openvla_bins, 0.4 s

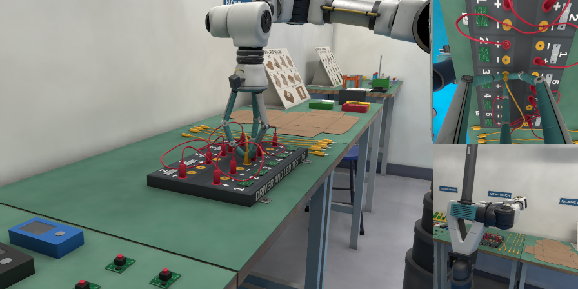R 71 19 937, -1 97 25, -56 -21 80, 6, tips 0 -11 198, 8 5 199, -7 4 199. Base. Camera 1102, 1 -97 -25

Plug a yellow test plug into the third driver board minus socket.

128 127 128 128 128 128 24 128 109 134 154 143 138 102 143 138 128 128 128
